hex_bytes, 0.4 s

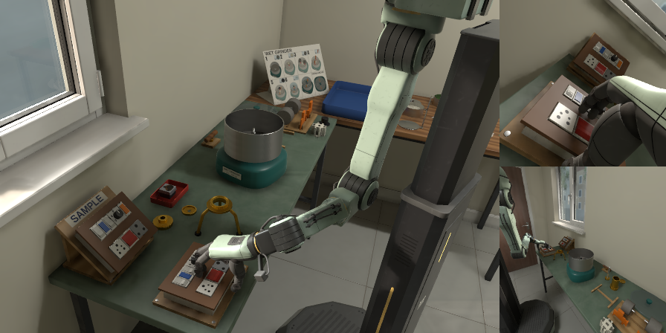R -42 818 745, -18 98 7, -91 -19 38, 80, tips 19 6 149, 31 106 150, 8 106 148, -13 49 79. Base. Camera 1700, 3 53 85, 100 -5 0

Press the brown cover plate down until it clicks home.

80A82F60980080080011C7FF75B8017F58A77F78068ED7F3800800800800800800
